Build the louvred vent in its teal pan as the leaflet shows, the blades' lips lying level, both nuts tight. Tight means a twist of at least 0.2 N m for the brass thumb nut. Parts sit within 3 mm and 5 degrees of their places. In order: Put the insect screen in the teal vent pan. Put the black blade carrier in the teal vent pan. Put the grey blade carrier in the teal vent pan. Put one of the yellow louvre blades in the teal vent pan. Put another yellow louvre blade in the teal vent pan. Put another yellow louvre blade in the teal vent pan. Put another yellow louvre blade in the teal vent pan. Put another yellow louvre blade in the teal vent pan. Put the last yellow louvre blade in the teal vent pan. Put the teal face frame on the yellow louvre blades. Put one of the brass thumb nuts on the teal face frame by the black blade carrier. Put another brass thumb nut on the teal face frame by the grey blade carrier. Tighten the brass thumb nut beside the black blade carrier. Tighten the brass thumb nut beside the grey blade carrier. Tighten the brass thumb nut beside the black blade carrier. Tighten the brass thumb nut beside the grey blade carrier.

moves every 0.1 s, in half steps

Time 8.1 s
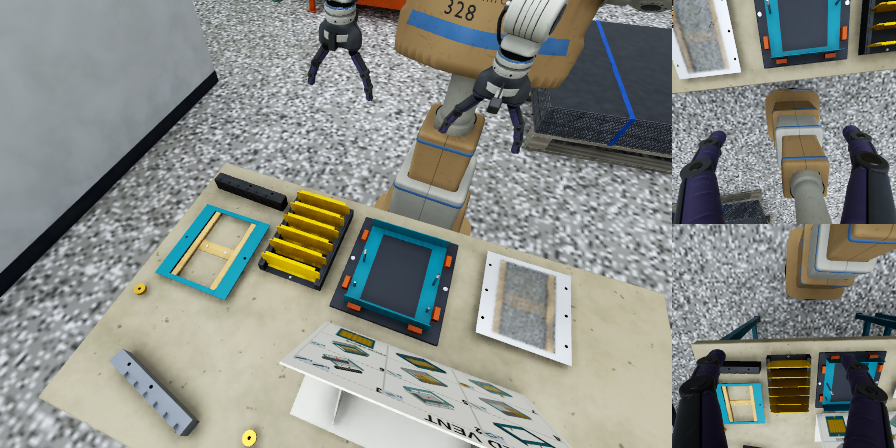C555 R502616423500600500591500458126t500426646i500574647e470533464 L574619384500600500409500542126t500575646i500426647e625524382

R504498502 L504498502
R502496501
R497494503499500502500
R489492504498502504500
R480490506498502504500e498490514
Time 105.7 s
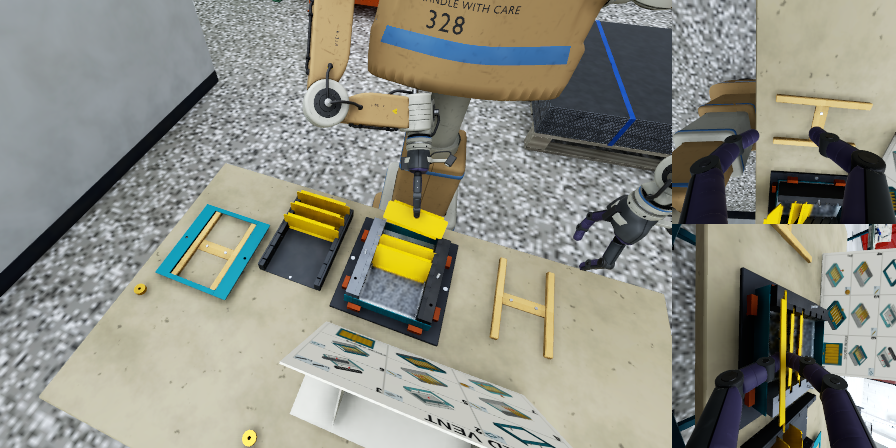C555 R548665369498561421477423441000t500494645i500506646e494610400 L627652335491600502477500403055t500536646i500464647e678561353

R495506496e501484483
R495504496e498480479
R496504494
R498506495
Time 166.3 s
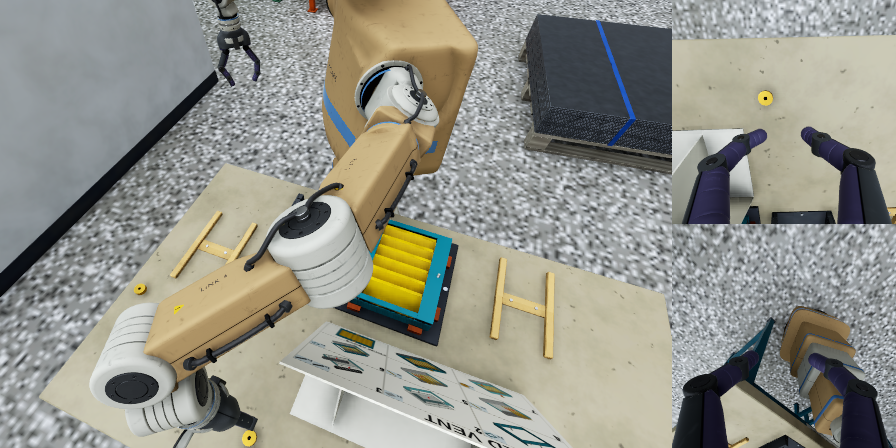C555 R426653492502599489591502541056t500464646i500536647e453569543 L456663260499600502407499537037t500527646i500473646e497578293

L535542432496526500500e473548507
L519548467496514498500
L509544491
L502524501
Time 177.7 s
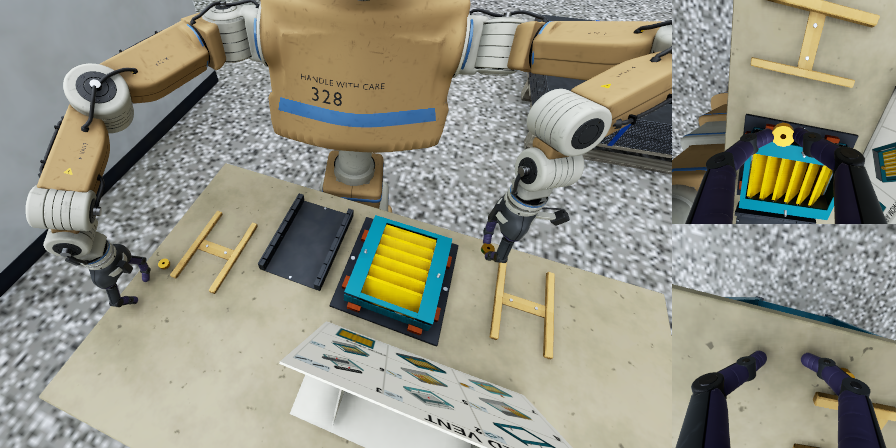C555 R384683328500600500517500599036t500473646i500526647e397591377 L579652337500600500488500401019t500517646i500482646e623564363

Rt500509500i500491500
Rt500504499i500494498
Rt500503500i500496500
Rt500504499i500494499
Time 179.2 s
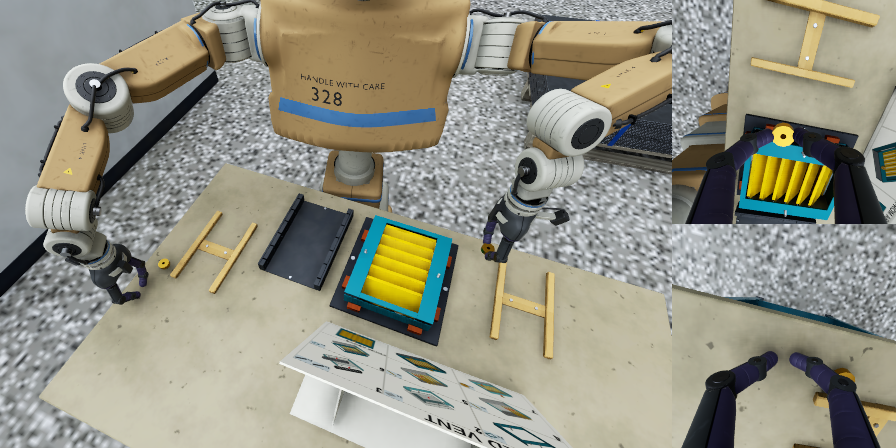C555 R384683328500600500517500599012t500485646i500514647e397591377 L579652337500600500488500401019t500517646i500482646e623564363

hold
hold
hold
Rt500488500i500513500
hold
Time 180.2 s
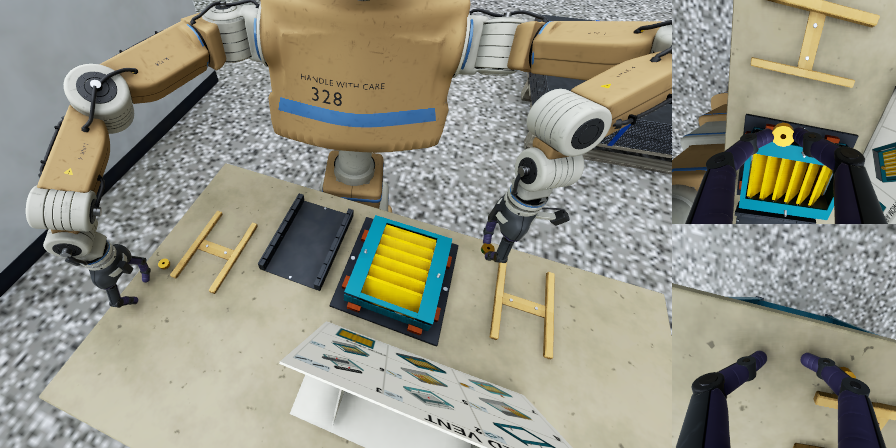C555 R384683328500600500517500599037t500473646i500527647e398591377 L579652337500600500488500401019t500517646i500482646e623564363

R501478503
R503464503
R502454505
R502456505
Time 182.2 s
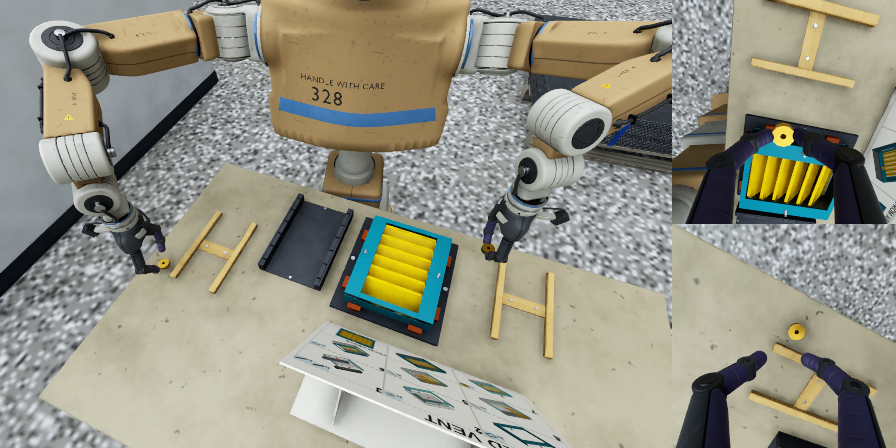C555 R398670340500600500495500600037t500473646i500527647e386580389 L579652337500600500488500401019t500517646i500482646e623565363

R500518504
R501504503
hold
hold
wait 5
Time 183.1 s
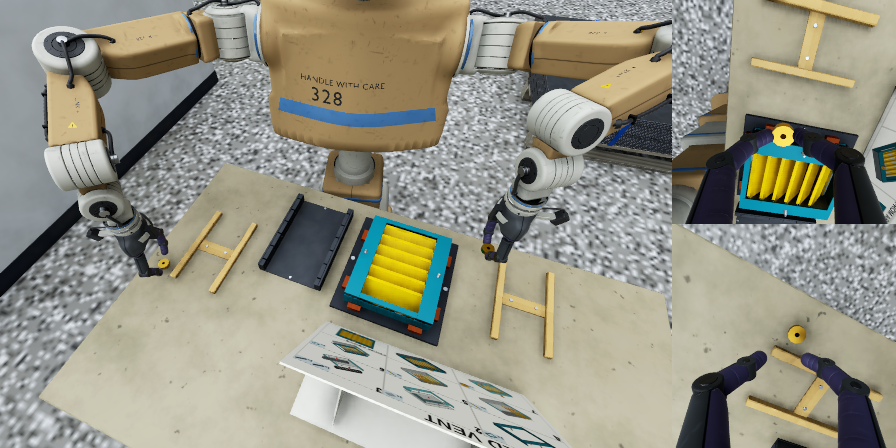C555 R398673341500600500495500600037t500473646i500527647e386581389 L579652337500600500488500401019t500517646i500482646e623564363

R495498506500490500500
R491498511500480500500
R486496516500470500500
R483496519500464500500
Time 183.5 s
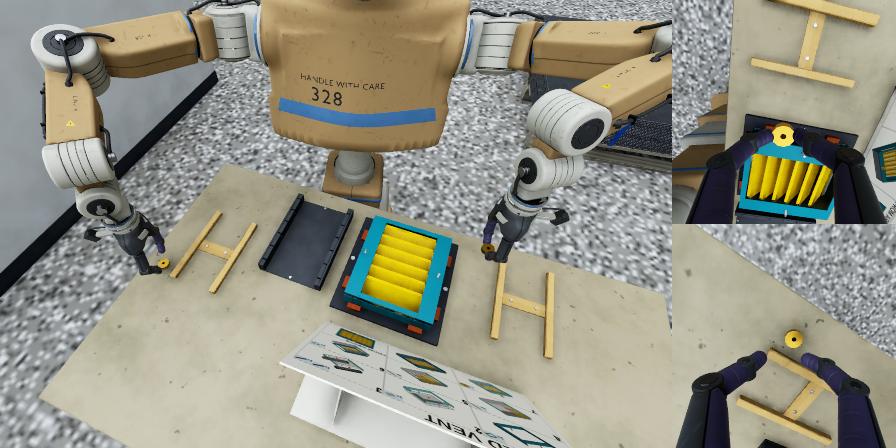C555 R396673342500600500482500598037t500473646i500527647e385581391 L579652337500600500488500401019t500517646i500482646e623565363

R485496518500468500500e497488507
R490496513500478500500e498490505
R496496509499488502500
hold
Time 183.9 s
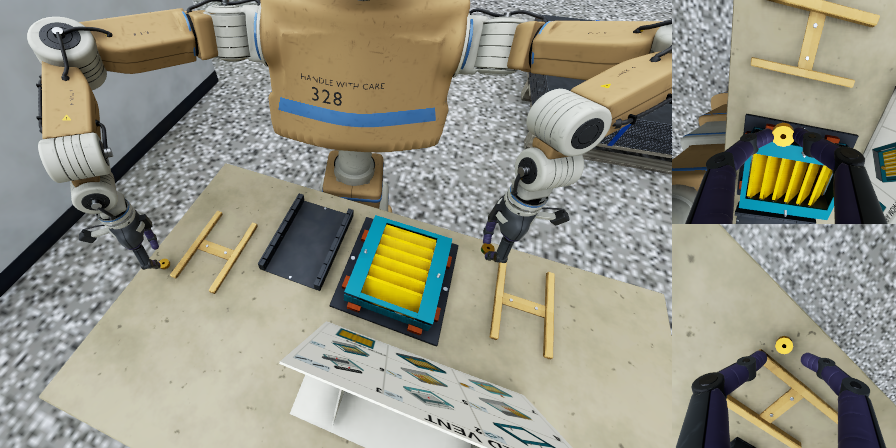C555 R393673345500600500465500594037t500473646i500527647e384579393 L579652337500600500488500401019t500517646i500482646e623565363

R501498503500500500500
hold
hold
R504512502
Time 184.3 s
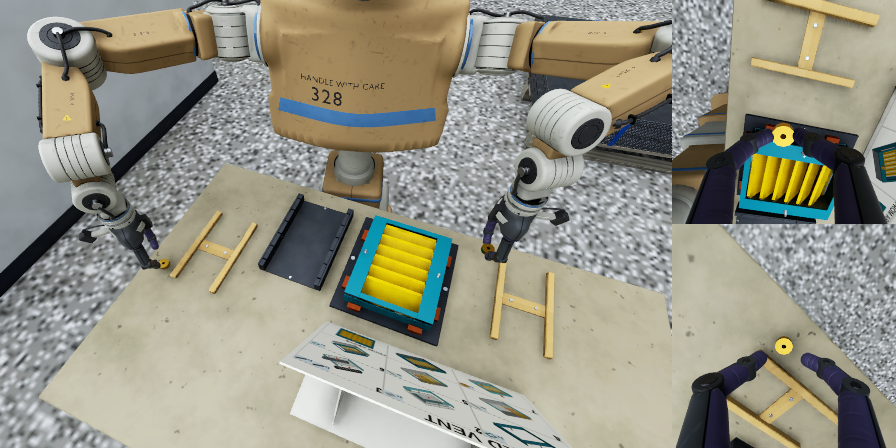C555 R393673345500600500465500594037t500473646i500527647e384580393 L579652337500600500488500401019t500517646i500482646e623565363

R502528501500498500500
R501534503
R501530503
R501526503
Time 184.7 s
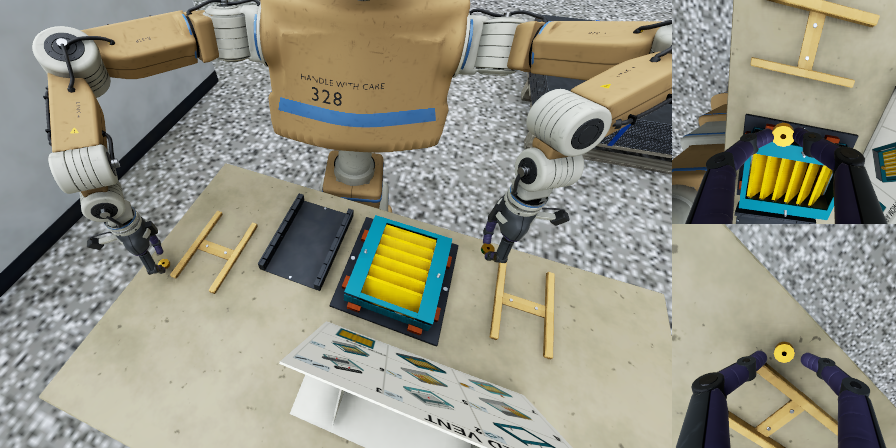C555 R393680345500600500464500593037t500473646i500527647e384583391 L579652337500600500488500401019t500517646i500482646e623565363

R501522503
R501512503
hold
hold
Rt500506500i500494500
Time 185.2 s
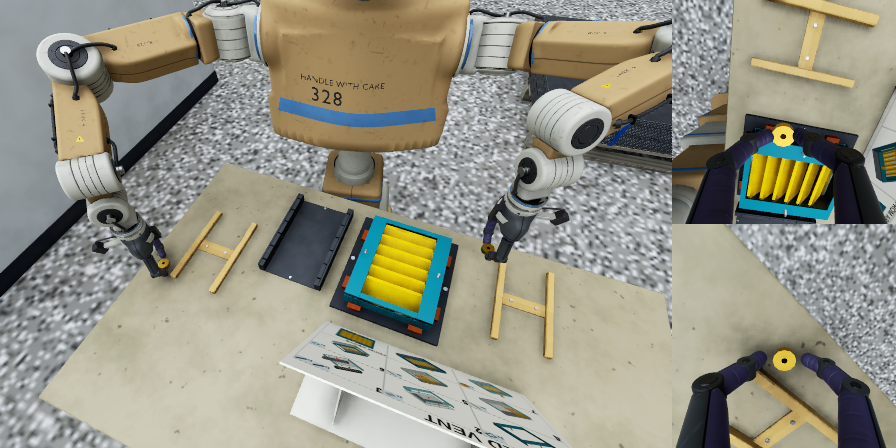C555 R393683345500600500464500593037t500473646i500527647e385585391 L579652337500600500488500401019t500517646i500482646e623565363

Rt500512500i500488500
Rt500504500i500497500
Rt500504499i500492498
Rt500508497i500487495
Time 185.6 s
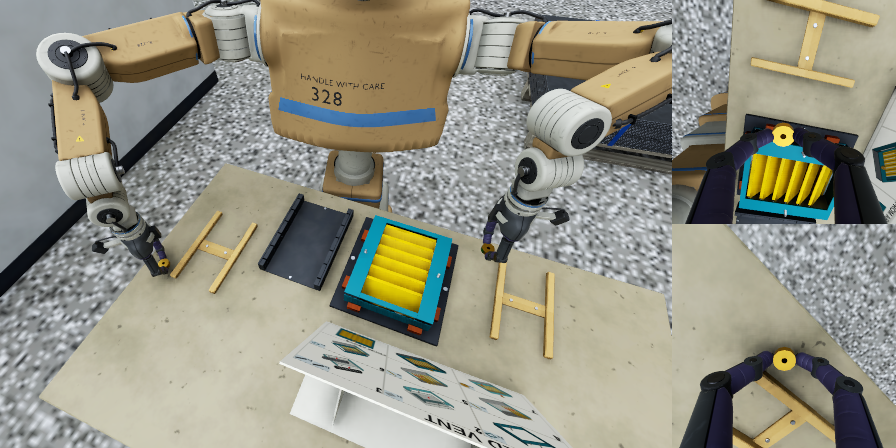C555 R393683345500600500464500593024t500480646i500520647e385585391 L579652337500600500488500401019t500517646i500482646e623565363

Rt500513496i500481493
Rt500512496
hold
hold
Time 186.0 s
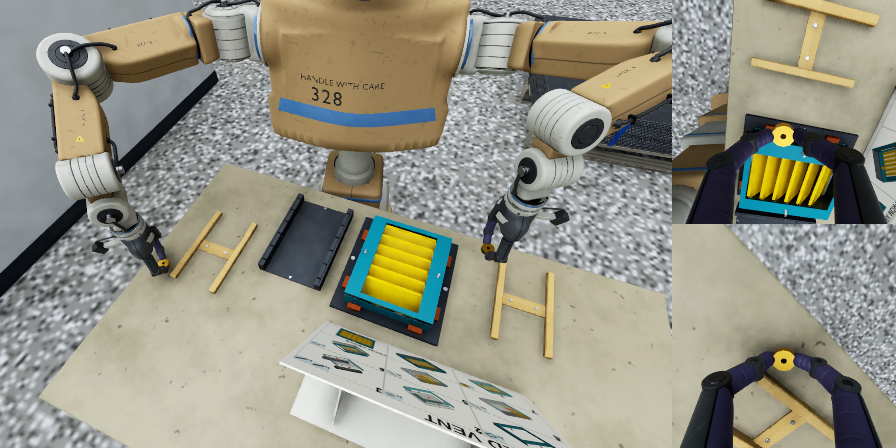C555 R393683345500600500464500593019t500482646i500517646e385585391 L579652337500600500488500401019t500517646i500482646e623565363

R501474503 L489498495500486500500
R503448503 L474500488500468500500
R510422502 L456504480500448500500e453494472
R523408504500496500500 L443506472499432502500e433490468
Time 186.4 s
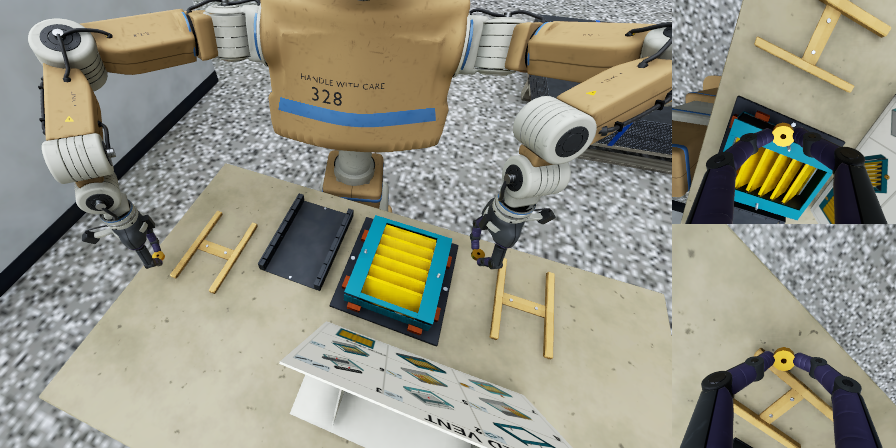C555 R394671345500600499464501593019t500482646i500517646e384580393 L572653333500600500517500401019t500517646i500482646e617564359

R552416506502476501500 L430508462499416502500
R584438509502454501500 L421508460500404500500
R609464512502434501500 L421510466498398499500
R621488513503420499500e542478455 L424510479497398501500e424514474
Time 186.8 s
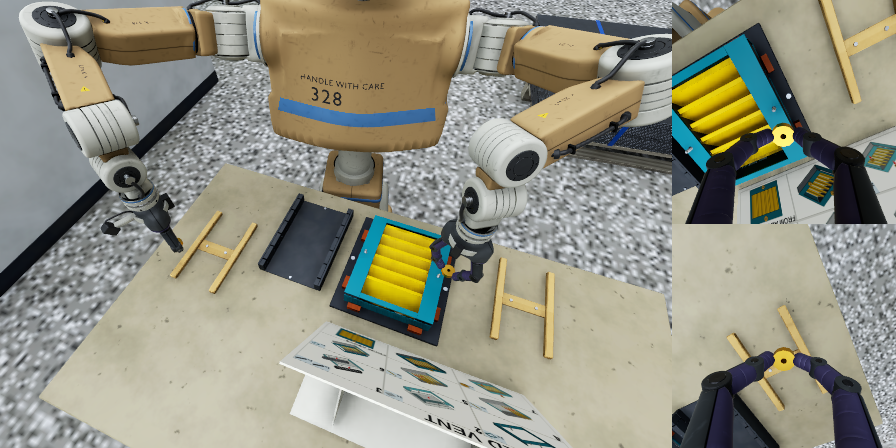C555 R413660346499600499432500573019t500482646i500517646e387573391 L555656325501600500577500436019t500517646i500482646e600566351

R628498514503414499500e553480447 L430510499497398501500e435508484
R629498515501412498500 L437508518499398502500e448510489
R629498517501412498500 L446510537499396502500e459508493
R625500515501414498500 L453510551499396502500e468510494
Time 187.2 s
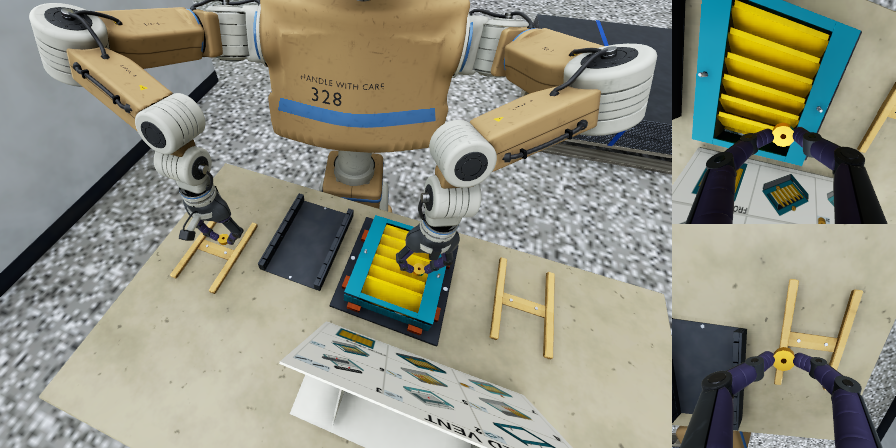C555 R439661349499600500402499518019t500482646i500517646e399569380 L542658329501600500600499506019t500517646i500482646e589568349

R630500513501412498500 L455510565499396502500e470502498
R628500514500414500500 L460510574499398502500e470506498
R626498513501416498500 L467508568499412502500e476512496
R625500515501416498500 L472506557501426503500
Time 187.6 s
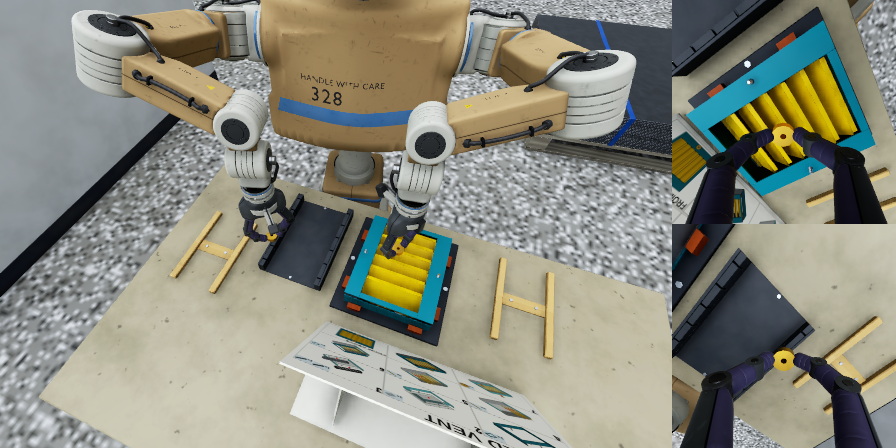C555 R466661351499600500411499455019t500482646i500517646e419566369 L533661343500600499573501568019t500517646i500482646e583569348

R617500513501420498500 L479504541502446501500
R604500512500428500500 L487502529502462501500
R581498510499444497500 L493500516500480500500
R554498507499464497500 L499498506500494500500
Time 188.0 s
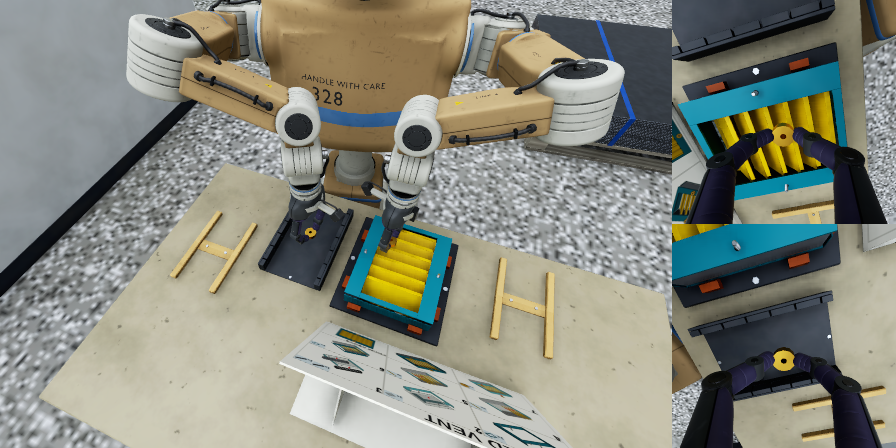C555 R486662353500600500441500419019t500482646i500517646e439566365 L531662348500600500555500584019t500517646i500482646e580571347

R526498505501482498500
R507498503500494500500
hold
hold
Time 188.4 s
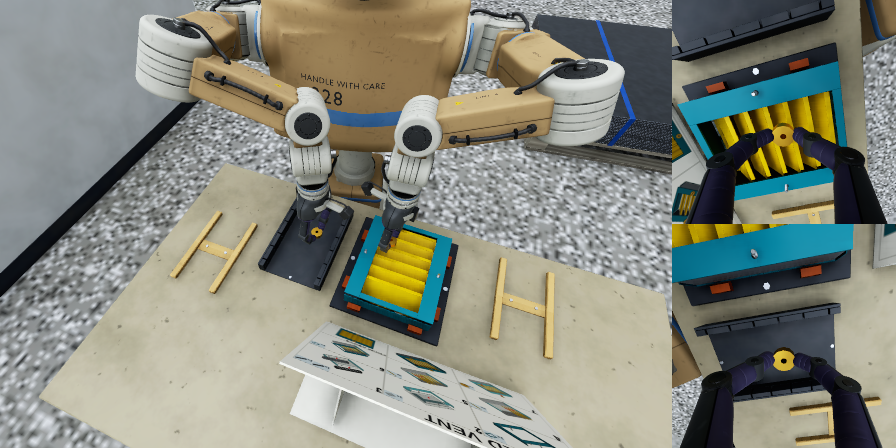C555 R488662354500600500445500416019t500482646i500517646e443566365 L531662348500600500555500583019t500517646i500482646e580571347

hold
hold
L501498503
R497498503 L503498503
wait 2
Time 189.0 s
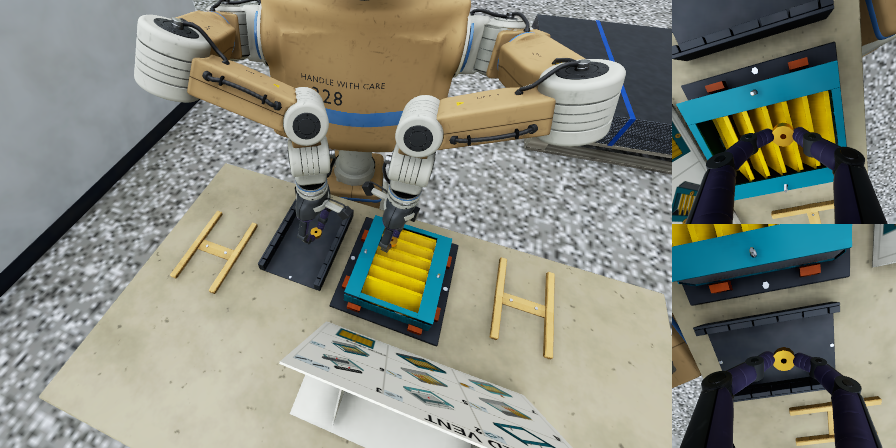C555 R488662354500600500445500416019t500482646i500517646e442566365 L531662348500600500555500583019t500517646i500482646e580571347

hold
B500502499
B501511493
B503524483
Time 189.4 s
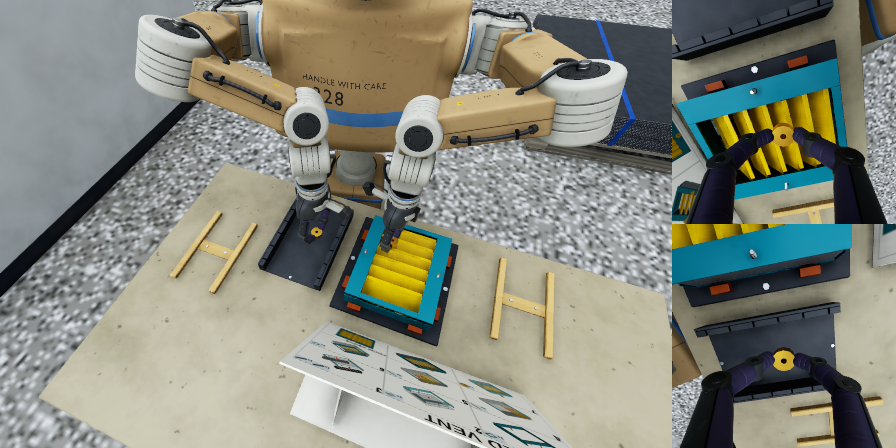C555 R489662353500600500444500417019t500482646i500517646e443566365 L532662348500600500556500583019t500517646i500482646e581571346

R506496501 L508498501 B504538472
B506549464
B507557459
B507559457
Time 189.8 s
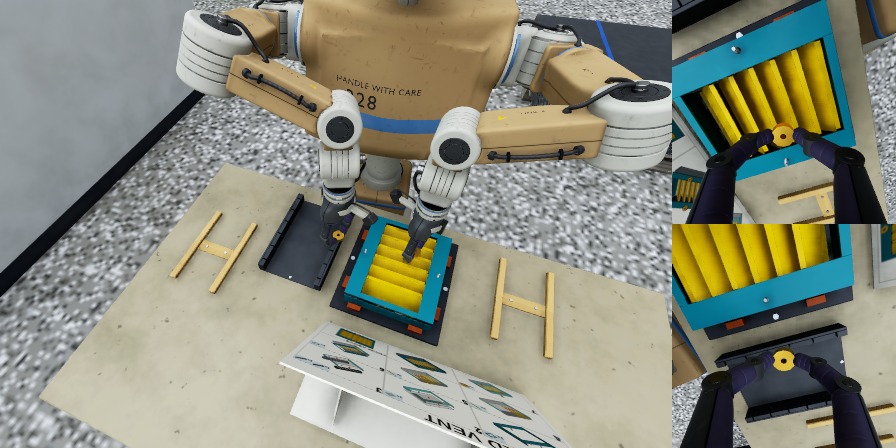C555 R503662351500600500435500424019t500482646i500517646e456566368 L545662340500600500565500576019t500517646i500482646e592571335

B507560457
B507556460
B506548465
B504535474
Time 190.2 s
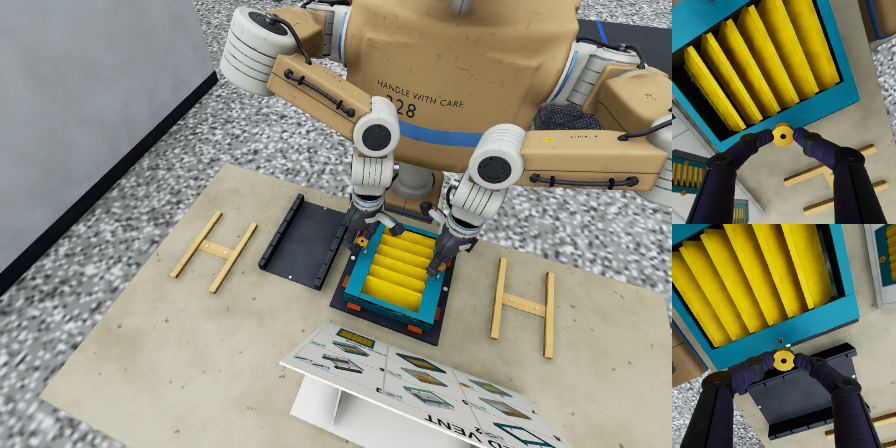C555 R515662347499600500427500431019t500482646i500517646e471566369 L557662332499600500573500568019t500517646i500482646e602571321

B502522485
hold
hold
hold
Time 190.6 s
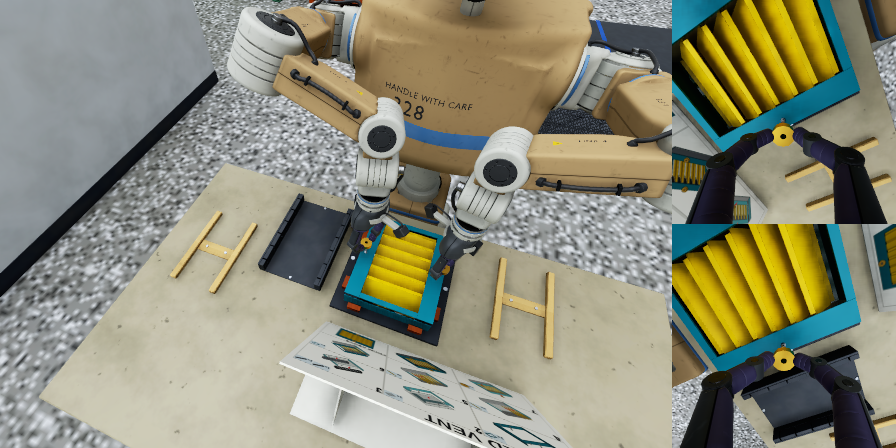C555 R516662346500600500426500433019t500482646i500517646e475566369 L557662331500600500574500567019t500517646i500482646e604571318

hold
hold
hold
hold
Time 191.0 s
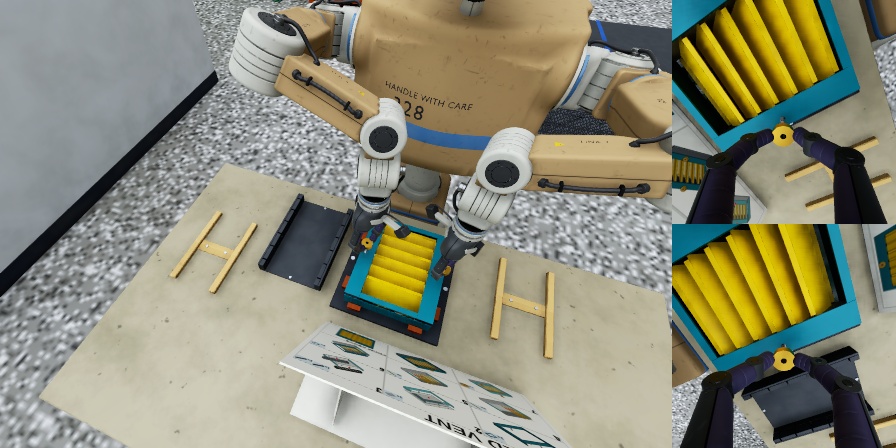C555 R517662346500600500426500433019t500482646i500517646e475566369 L558662330500600500574500567019t500517646i500482646e605571317

Rt500512496i500485495
hold
hold
R501498503 L501498503
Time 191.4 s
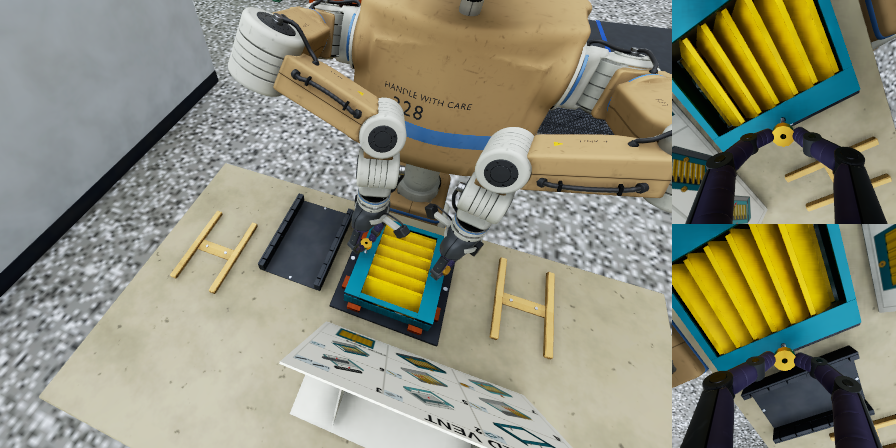C555 R517662346500600500426500433019t500483646i500518646e475566369 L558662331500600500574500567019t500517646i500482646e605571317

R501502503t500510496i500483494 L499502502
R499506502 L498506504
R499508502 L498508504
R499506502 L498508504
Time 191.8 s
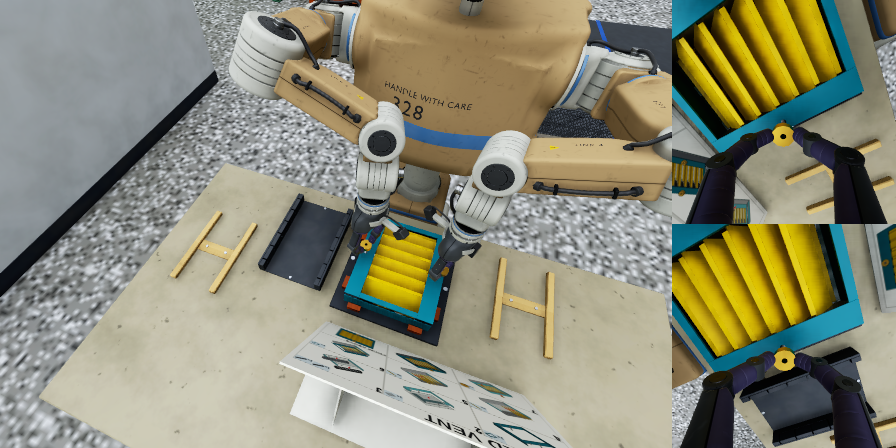C555 R517663346500600500426500433019t500483646i500518646e475567368 L557664331500600500574500567019t500517646i500482646e604572317

R501506503 L498506504
R501506503 L498506504
R501508503 L499508502
R501508503 L499508502
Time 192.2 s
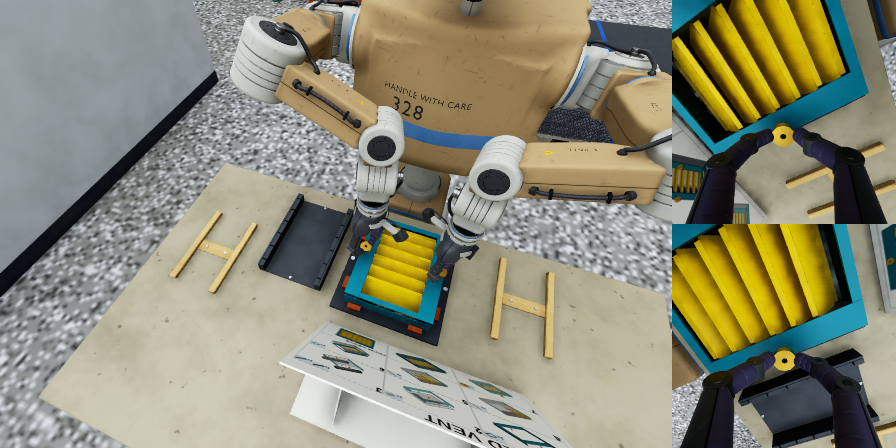C555 R517666346500600500426500433019t500483646i500518646e475568368 L557666331500600500574500567019t500517646i500482646e604574317

R501508503 L501508503
R499508502 L501508503
R498508504 L501508503
R498508504 L501506503
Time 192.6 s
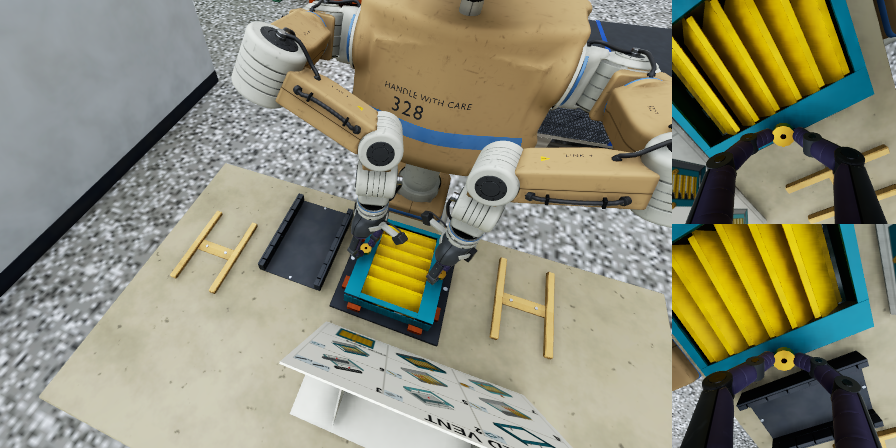C555 R517668346500600500426500432019t500482646i500518646e476570367 L557668331500600500574500567019t500517646i500482646e603576317

hold
R499500502
R499498502 L499498502
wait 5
R499498502498550499500t500512495i500483493 L501498503500550500500t500488495i500518493
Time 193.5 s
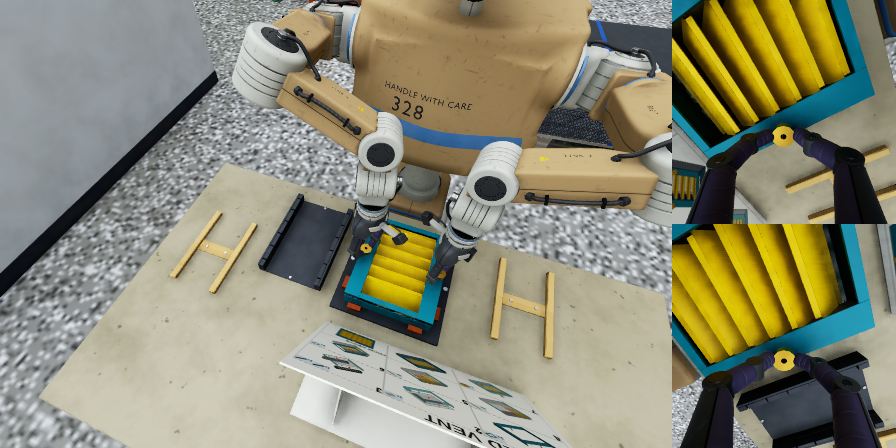C555 R517668346500600500426500433019t500482646i500517646e476570367 L557668331500600500574500567019t500517646i500482646e603576317

R499498502498600499500 L499498502500600500500
R499498502500620500500 L499498502500620500500
R499498502500620500500 L499498502500620500500e495478506
R501500503500624500500e499514497 L499498502500622500500
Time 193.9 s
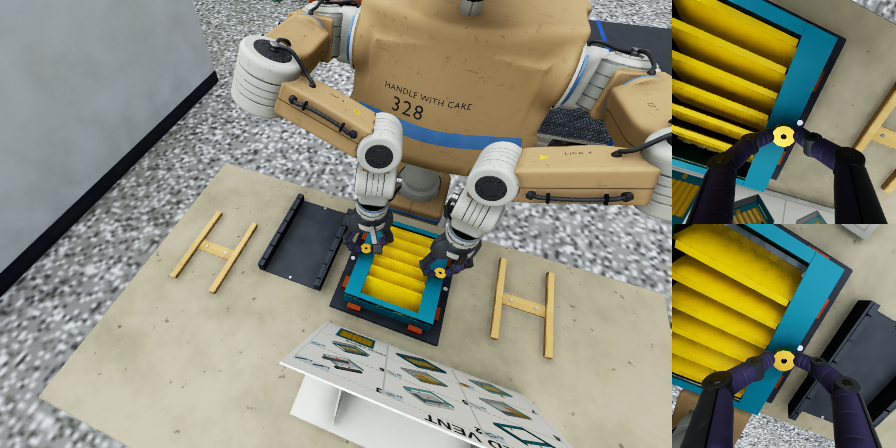C555 R517668346500600500400500505019t500482645i500517646e473575367 L557668331500600500600500494019t500518646i500482646e602573318

R501500503500624500500e498504499 L499498502498622499500
R501498503500620500500 L499498502500620500500
R501498503500622500500e500500500 L499498502500622500500
R501500503500620500500 L499498502500620500500
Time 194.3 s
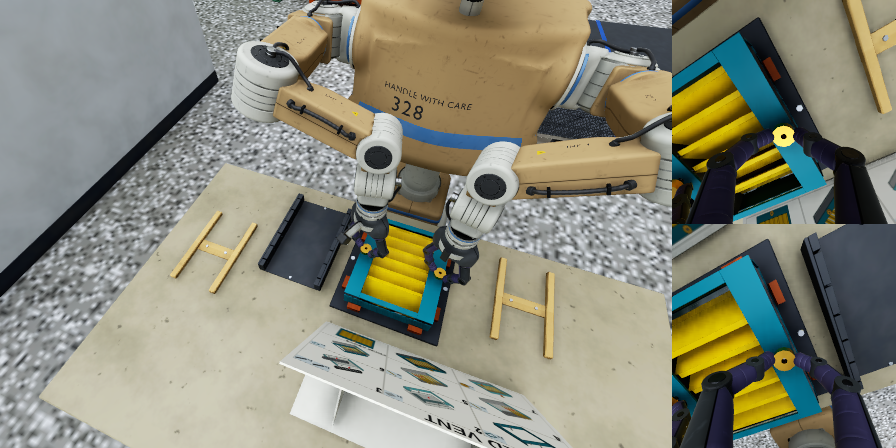C555 R517668346500600500442500581019t500483645i500518646e473576367 L557668331500600500558500419019t500518646i500482646e601569319

R500498504500622500500e504496500 L499498502500624500500
R501498503500624500500 L499498502500624500500
R501500503500620500500e503500499 L501498503499620502500e491482511
R501498503500622500500e500498500 L501498503499622502500
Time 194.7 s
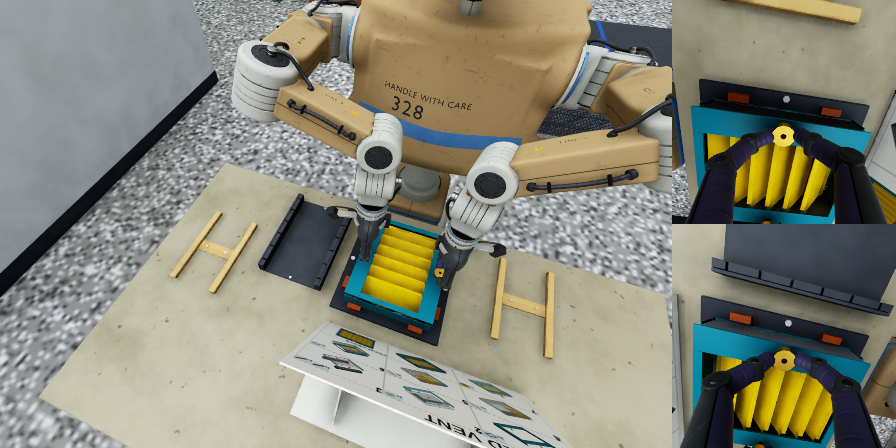C555 R517668346500600500528500596018t500483645i500518646e473575367 L557668331500600500472500404019t500517646i500482646e599565321

R501498503500620500500e500500500 L501498503500620500500
R501500503500624500500e500500500 L501498503500622500500
R501498503500622500500 L501500503500620500500
R501498503500620500500e503502499 L501498503500620500500
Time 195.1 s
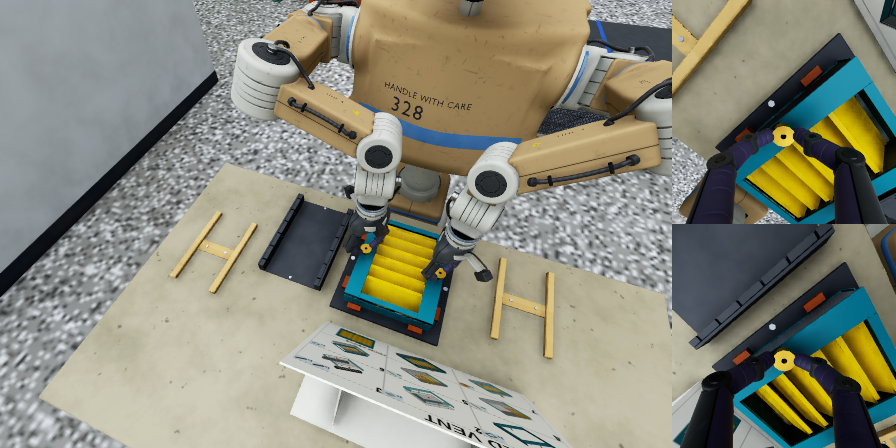C555 R517668346500600500592500538019t500482645i500518646e473576367 L557668331500600500408500461019t500517646i500482646e598561324

R502500501500620500500 L501498503500622500500e494496504
R502498501500622500500e500498500 L501498503499622502500
R501498503500624500500e500500500 L502500501499622502500e501504498
R501498503500622500500e500500500 L502498501498622499500
